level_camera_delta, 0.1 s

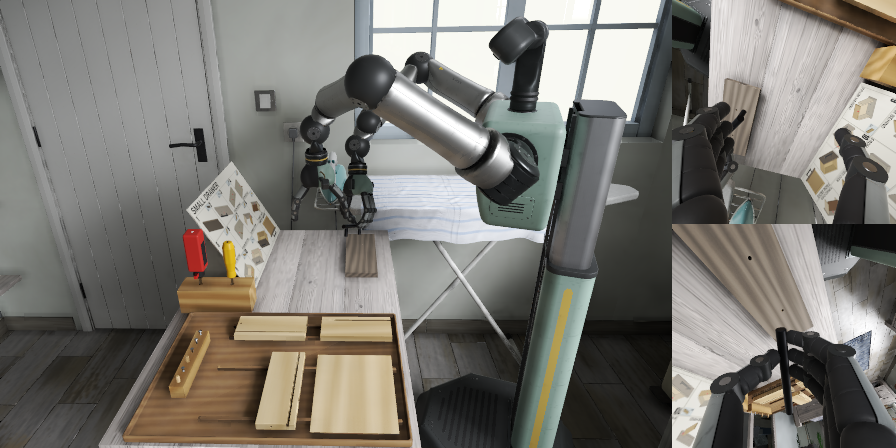R 58 589 1271, 0 92 -40, 89 -18 -42, 6, tips 0 -13 144, 23 11 146, 0 11 146, -23 11 146. L -54 505 1158, 2 100 2, -98 2 -19, 120, tips 0 70 145, 23 -68 147, 0 -68 147, -23 -68 147. Base. Camera 725, -1 42 91, 100 2 0

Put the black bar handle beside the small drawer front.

R505511517513487502494t500520490i500489495m500488495r500488495 L501512510499518501501t500499500i500500500m500500500r500500500 B500500500
